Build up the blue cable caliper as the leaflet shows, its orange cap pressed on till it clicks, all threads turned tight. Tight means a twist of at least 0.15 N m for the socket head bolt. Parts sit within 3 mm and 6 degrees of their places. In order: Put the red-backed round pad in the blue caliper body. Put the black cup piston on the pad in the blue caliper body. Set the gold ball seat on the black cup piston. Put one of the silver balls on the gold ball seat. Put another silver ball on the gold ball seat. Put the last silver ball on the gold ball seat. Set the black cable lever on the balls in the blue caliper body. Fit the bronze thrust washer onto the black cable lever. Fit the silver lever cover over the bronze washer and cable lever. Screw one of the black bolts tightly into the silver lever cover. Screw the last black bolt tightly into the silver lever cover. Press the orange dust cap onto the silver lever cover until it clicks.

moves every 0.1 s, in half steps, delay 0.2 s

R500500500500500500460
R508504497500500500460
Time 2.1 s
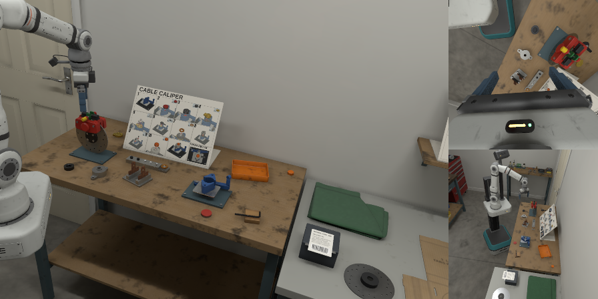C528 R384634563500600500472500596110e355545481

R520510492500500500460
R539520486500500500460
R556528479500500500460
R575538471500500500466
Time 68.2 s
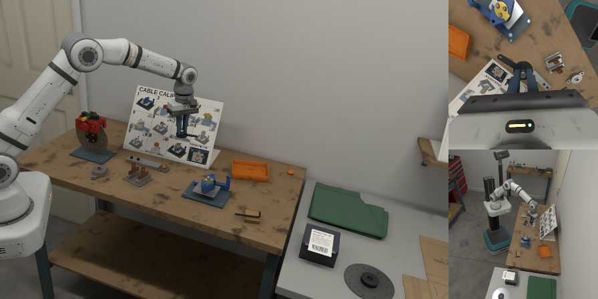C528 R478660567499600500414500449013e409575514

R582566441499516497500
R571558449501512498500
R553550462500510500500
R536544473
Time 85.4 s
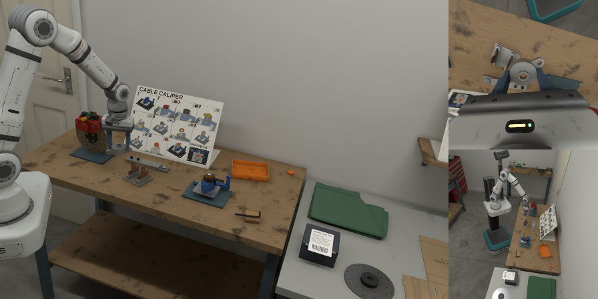C528 R419675563500600500401500513055e378555508

R577500485498568499500
R576500487500568500500
R576500487501570498500
R576500487501570498500
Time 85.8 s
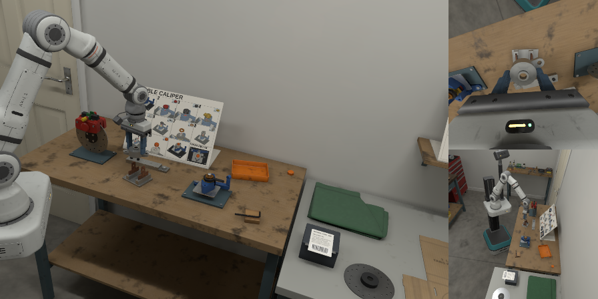C528 R436675560499600500420500560055e386558509

R576498487500568500500
R576498487500568500500
R576500487500568500500
R579500486500568500500
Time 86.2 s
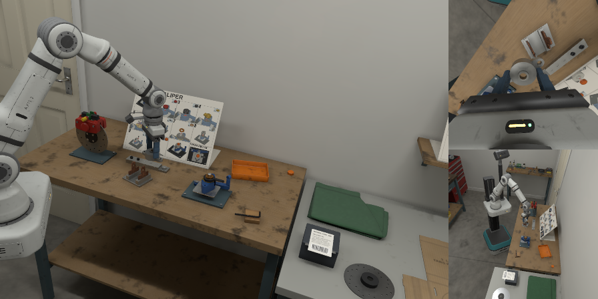C528 R452675558500600500460500591055e395563509

R581498485498568499500
R584498484498568499500
R587498484501568498500
R594496483501568498500
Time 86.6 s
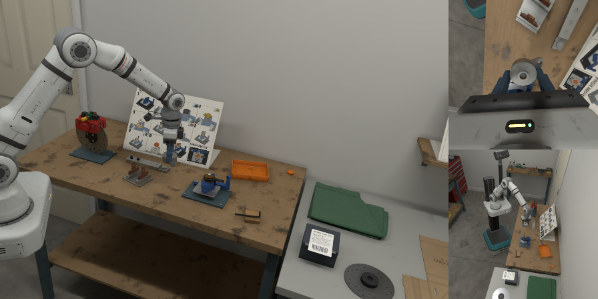C528 R469675554499600500509501600055e405569510

R603494483500568500500
R602496485500564500500
R596498484501554498500
R577502485501538498500
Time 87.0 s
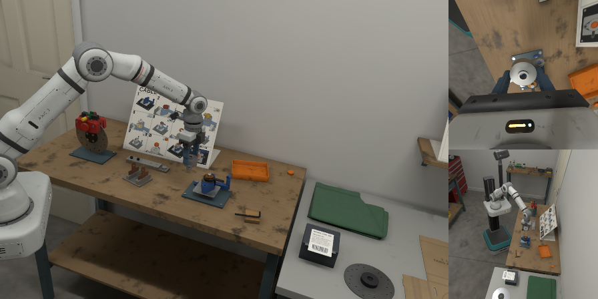C528 R490675551499600500555500583055e417579509

R555512490500520500500
R534518495498508499500
R514520498
R503512499
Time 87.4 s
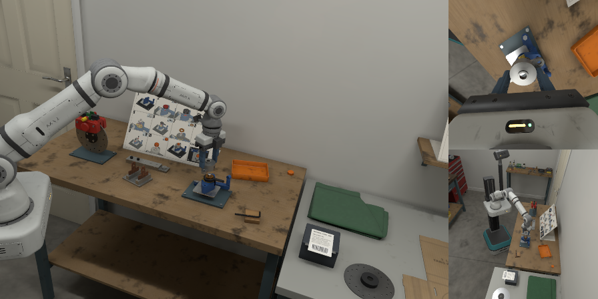C528 R503677549499600500570500571055e425588510

R498504499
R500500500
hold
hold
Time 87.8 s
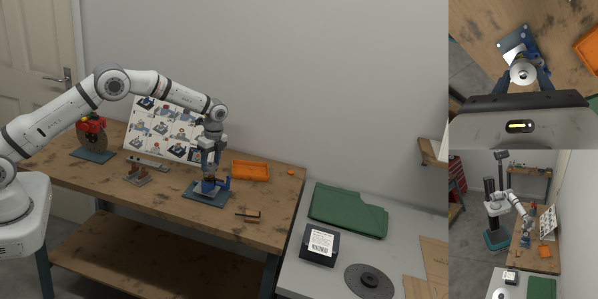C528 R504679548500600500570500571055e426589510

R500500500
R501504498
R504508497
R504510497
R501510498
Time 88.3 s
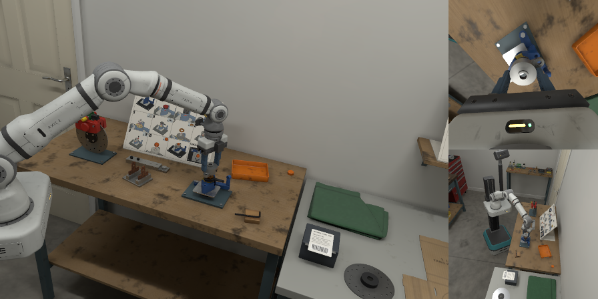C528 R504680548500600500570500571055e426590510

R500510500
R500510500
R500510500
R498510499
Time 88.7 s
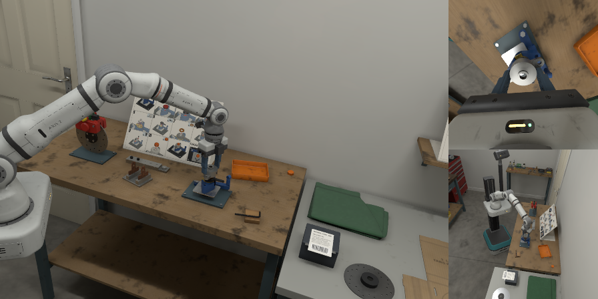C528 R505682548500600500570500571055e427591510

R498510499
R500510500
R500510500
R500510500
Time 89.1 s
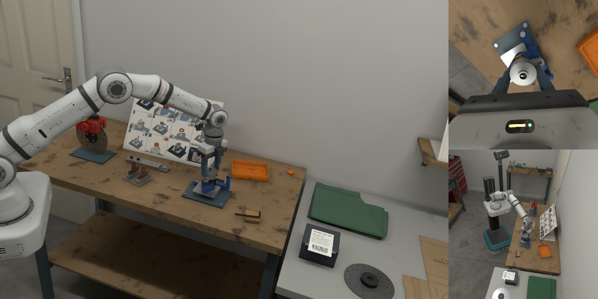C528 R505685548500600500570500571055e427592510

R498510499
R498510499
R500510500
R500508500
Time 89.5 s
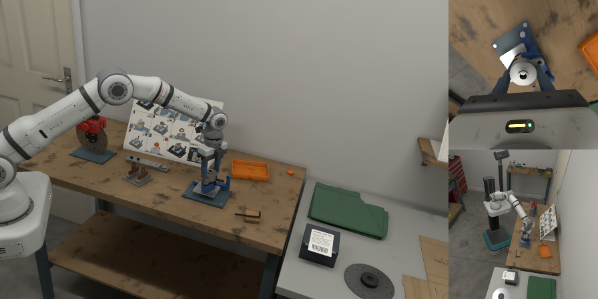C528 R504687548500600500570500571055e428593511

R500506500
R498504499
R498502499500502500511
hold
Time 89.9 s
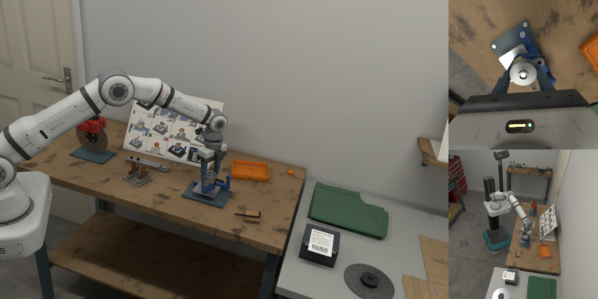C528 R504689548500600500570500571055e428593511

hold
hold
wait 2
R499484502
R494470504500498500460
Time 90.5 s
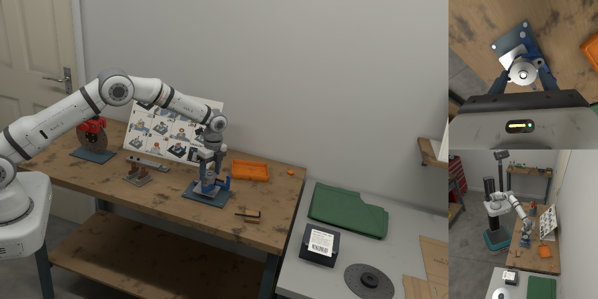C528 R504689548500600500571500571066e428593511

R473468518500492500460
R448480532500482500460
R423496550500462500460
R405506559500444500465
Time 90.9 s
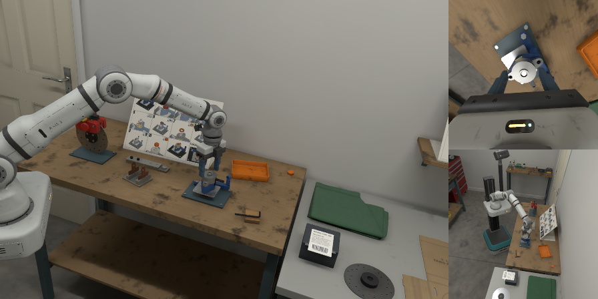C528 R501684551500600500568500574060e424588512

R404510561500436500500
R411510556502432501500
R417506552502432501500
R421502550500432500500
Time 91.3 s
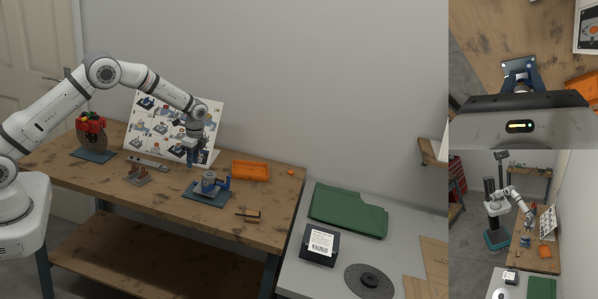C528 R482685563500600500533500594024e414581517

R424500549500432500500
R426500548500432500500
R425500545499432502500
R425500547499432502500
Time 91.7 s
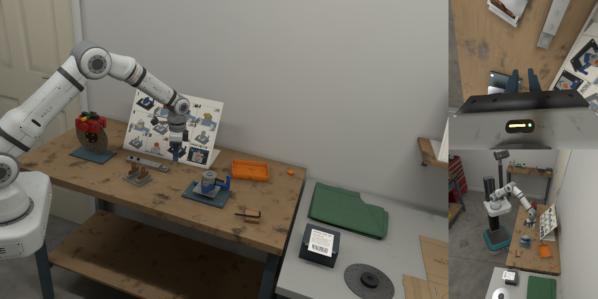C528 R465686573501600500483500598020e406577522

R424500549502432501500
R421502550502432501500
R415508553500432500500
R412518554500434500500
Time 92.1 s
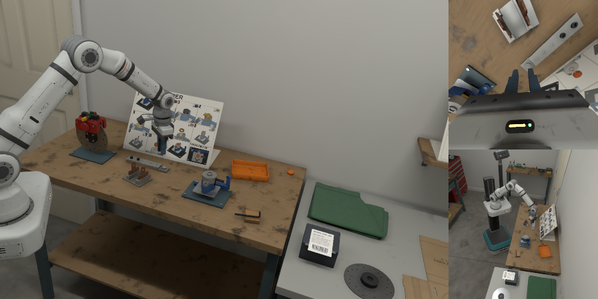C528 R449686584500600500437500578020e398575527

R421532550500442500500
R434544541500454500500
R454548528500470500500
R470542519500484500500
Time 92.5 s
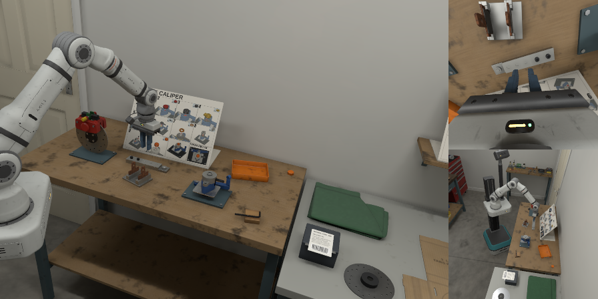C528 R432691594500600500409500542020e391577534

R485530508502492501500
R494520504
R499510502
R500504500
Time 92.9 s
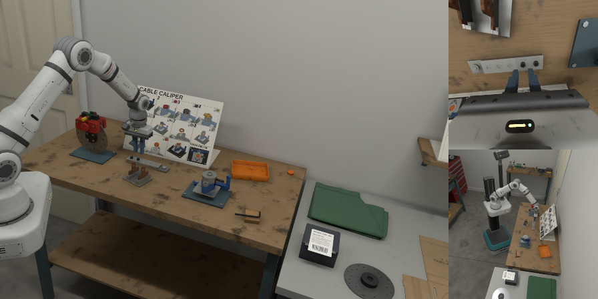C528 R426699598500600500405500531020e390580538

hold
hold
R501510498
R501520498
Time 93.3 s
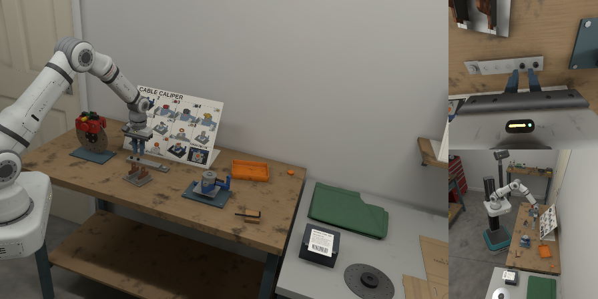C528 R426700598500600501405500531020e390580538

R501524498
R502520501
R500514500
R500510500
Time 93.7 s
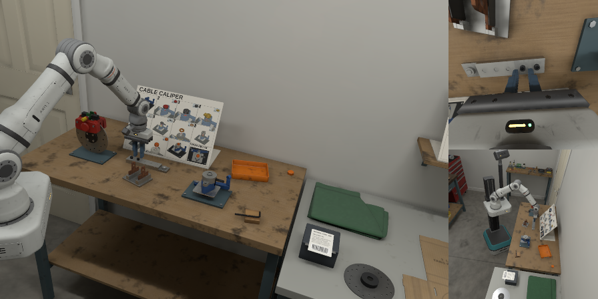C528 R426704598500600500405500531020e392583540

hold
hold
hold
R500500500
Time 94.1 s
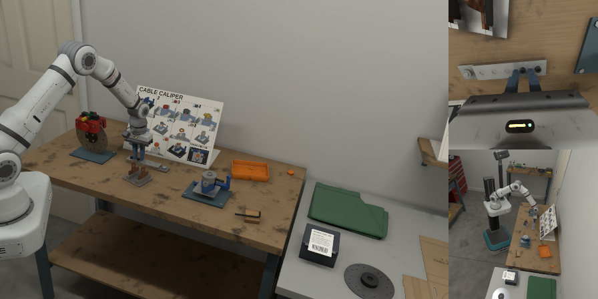C528 R426706598500600500405500531020e392583540

R500500500500500500480
hold
hold
hold
R500498500
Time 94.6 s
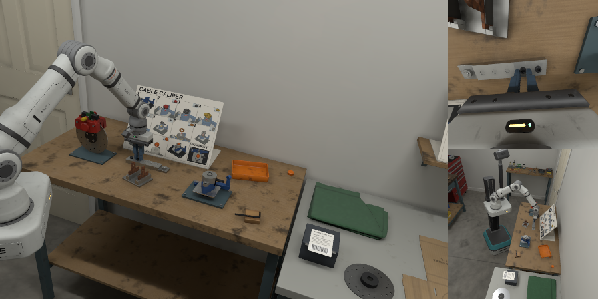C528 R426706598500600500405500531012e392583540

R500488500
R500476500
R499464497
R502458496
R520456492
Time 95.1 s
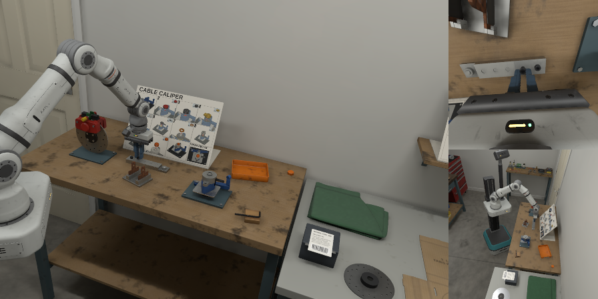C528 R427703598500600501405500531012e391581539

R540458482
R561456473
R574452464
R586450459498502499500
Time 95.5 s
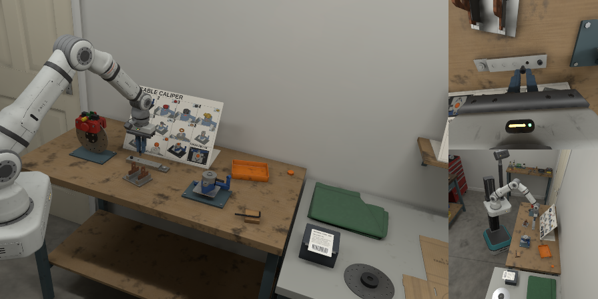C528 R432693595500600501405500531012e393577533

R597452455
R602464453
R606478451500500500500
R609490450
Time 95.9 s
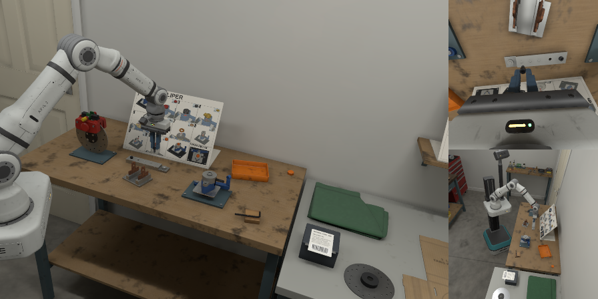C528 R451683586500600500405500532012e400576526

R609496450
R607498449500502500500
R607494449
R609488450
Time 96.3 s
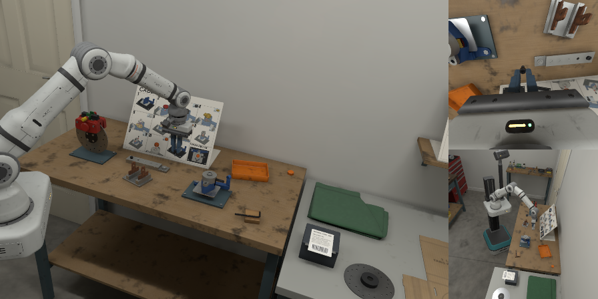C528 R474681575500600500405500532012e412582522

R606486451
R592486457
R577488463
R557498473
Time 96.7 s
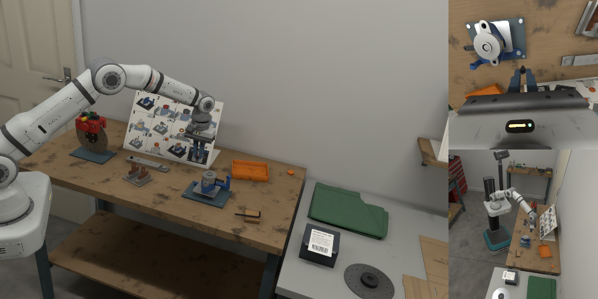C528 R497679565499600500406499533012e424592517

R539512481
R521518490
R508516497
hold
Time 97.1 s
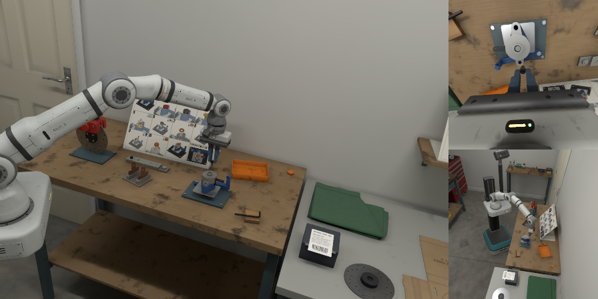C528 R508680559499600500406499533012e429599516

R497502501
hold
hold
hold
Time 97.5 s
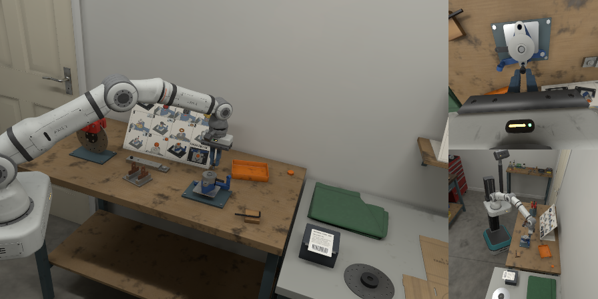C528 R508681559500600500406500533012e430600516

hold
R500500500
R501504498
R503506499
R500508500
R499508502
R499508502
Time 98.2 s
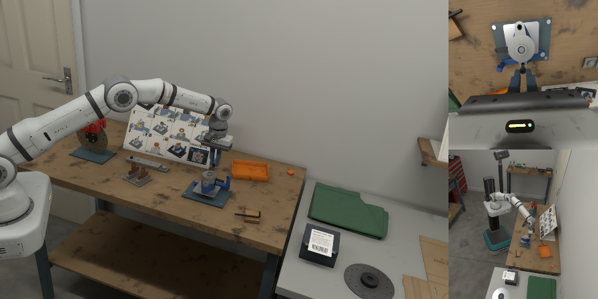C528 R508682559500600500406500533012e430601516

R499508502
R500508500
R500508500
R500510500
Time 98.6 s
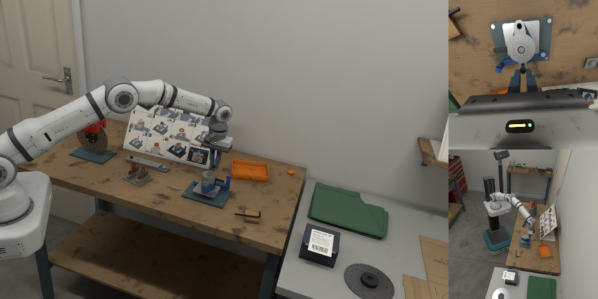C528 R508684560500600500406500533012e430601516

R498510499
R497508501
R499506502
R499508502
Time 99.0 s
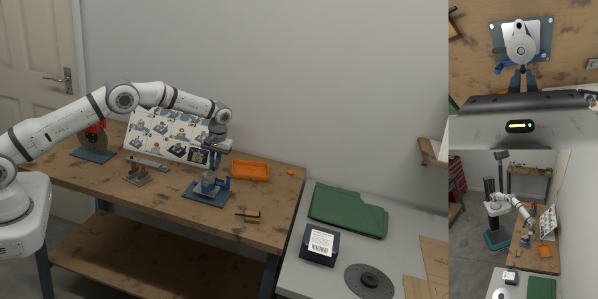C528 R508686560500600500406500533012e430602517

R498508499
R498506499
R500502500
R500502500
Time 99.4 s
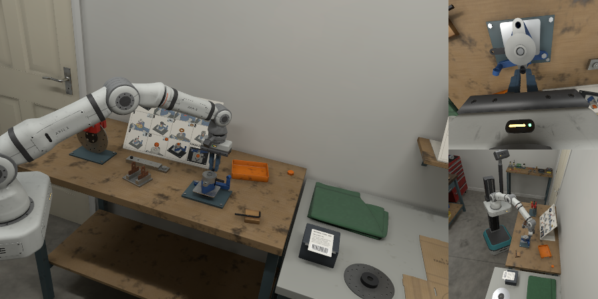C528 R508688560500600500406500533012e431602517

hold
hold
R500500500500500500510
R500500500500500500503
R500502500
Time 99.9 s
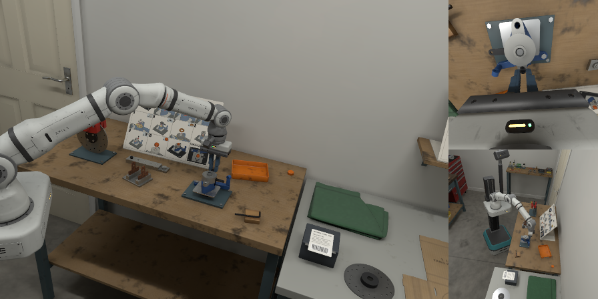C528 R508689560500600500406500533012e431603517

R500506500
R496508503
R492504507
R488500501
